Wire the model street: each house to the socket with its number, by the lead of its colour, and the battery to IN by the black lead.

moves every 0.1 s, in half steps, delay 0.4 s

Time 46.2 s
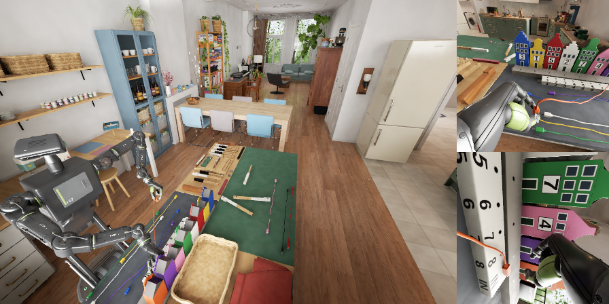C531 R403752385505561421600500506013t515528624i515568626m506543575r490540566l479539560e311699388 L372742501507579439401500488001t515464624i515440626m507455564r490457558l478458552e322662587

R489498511 L501496507
R481500521500502500500 L502496516
R473500527500504500500 L503496520
R472500532500504500500 L505496522
R474500531500504500500 L507496522
R479500525e504498505 L505496516
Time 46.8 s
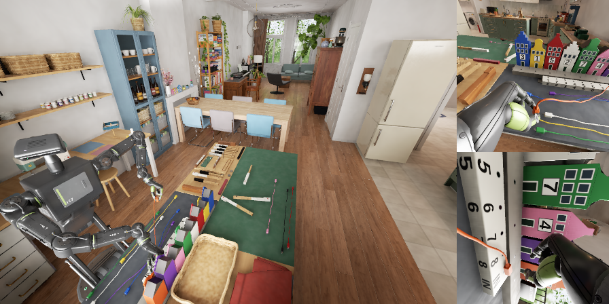C531 R402753386505561421600500506013t515528624i515568626m506543575r490540566l479539560e311699387 L372742503507579439401500488001t515464624i515440626m507455564r490457558l478458552e322661587

R484500515 L503496510
hold
R496498501
hold
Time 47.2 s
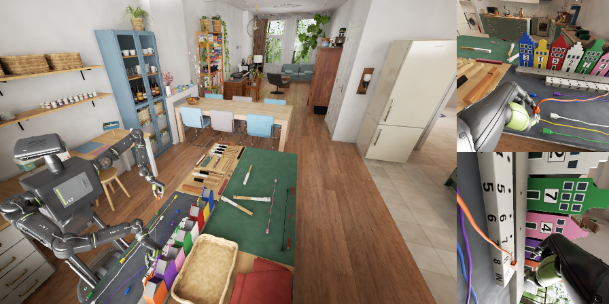C531 R397753393503561421600500503013t515528624i515568626m506543575r490540566l479539560e310701387 L374741507507579439401500488001t515464624i515440626m507455564r490457558l478458552e320658587

hold
hold
hold
hold
